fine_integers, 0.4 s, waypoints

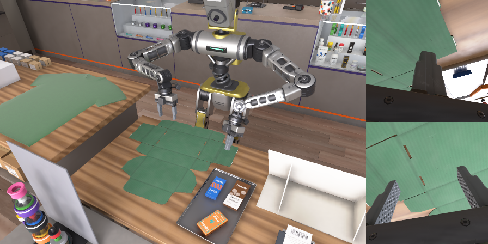R 423 -131 128, 13 9 -99, 7 99 10, 80. L 438 209 51, 46 -5 -89, 54 81 23, 0. Base. Camera 1355 516 892, -70 -42 -58, -48 87 -4
42272,-13114,12760,1121,30082,1414,7972,43810,20891,5069,8453,25348,1337,0,0,0,0

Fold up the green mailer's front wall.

43129,-19195,16446,103,29867,2228,7972,41058,19062,5744,11881,20449,2359,0,7,16,4
